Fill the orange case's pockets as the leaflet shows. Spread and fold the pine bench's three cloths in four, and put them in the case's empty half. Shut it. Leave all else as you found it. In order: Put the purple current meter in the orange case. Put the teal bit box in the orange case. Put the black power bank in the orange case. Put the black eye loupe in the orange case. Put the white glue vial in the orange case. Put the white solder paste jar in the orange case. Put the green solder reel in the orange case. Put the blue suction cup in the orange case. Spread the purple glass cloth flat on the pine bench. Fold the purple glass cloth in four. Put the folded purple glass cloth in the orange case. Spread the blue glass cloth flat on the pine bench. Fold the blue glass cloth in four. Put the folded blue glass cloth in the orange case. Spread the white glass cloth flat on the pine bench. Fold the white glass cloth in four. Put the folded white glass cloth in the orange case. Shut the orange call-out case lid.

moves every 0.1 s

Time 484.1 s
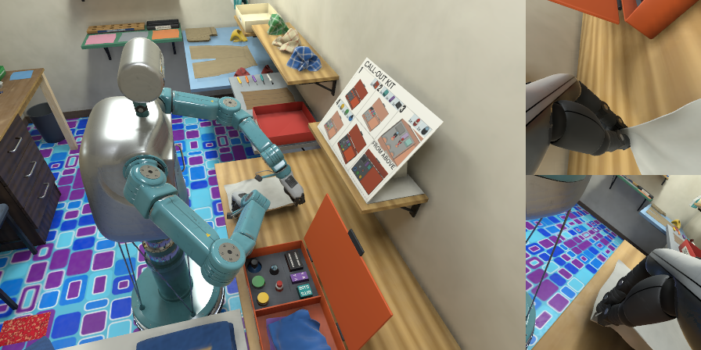C542 R474735463480598510471484594000t514540626i522547625m508550626e474676369 L533735476521596519435499576000t515460625i522450626m506454625e465671541

R503523487 L503523487501499500500e496522478
R503520490501500500500 L502520490502499500500e494521480
R501514493 L501515494
R501509496501500500500 L501510496
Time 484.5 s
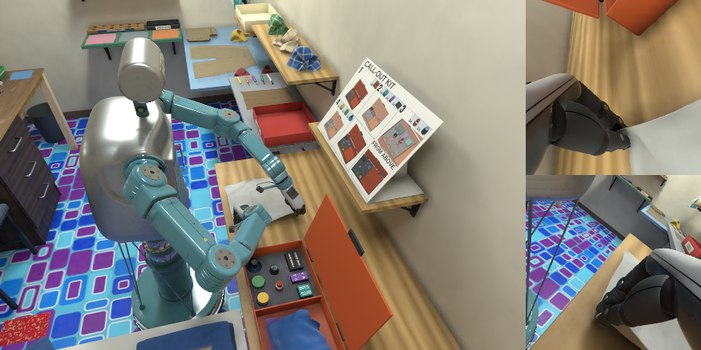C542 R475743458480597512471482594000t513541626i522546624m508551627e471679367 L533743471520596521434497575000t515460626i522450626m506454625e463679533

R501504498 L501504498500500500500
hold
L500500500
hold
hold
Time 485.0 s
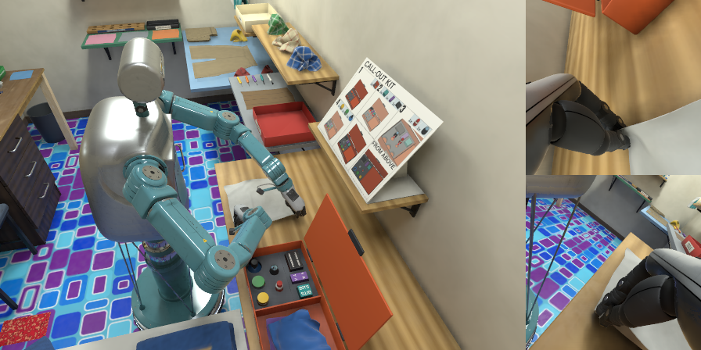C542 R475745458479597513471482594000t511541626i522545624m508552627e470679367 L534744471520596521434497575000t515460626i522450626m506454625e462679531

hold
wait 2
R500497502 L500497502
R499493504499500499500 L499493504499501500500
R498487506497500499500 L498487507497501500500
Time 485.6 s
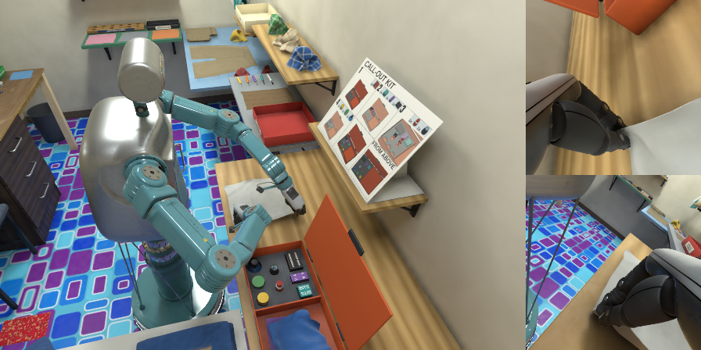C542 R475743458480597511471483594000t511541626i522545624m508552627e471679368 L533742472520596520435498576000t515460626i522450626m506454625e463679533

R498482509496500499500 L497483509496501499500
R497480512495500499500 L497480512495500499500
R497481514495500499500 L497481514495500499500
R496482516496500499500 L496482516496501500500
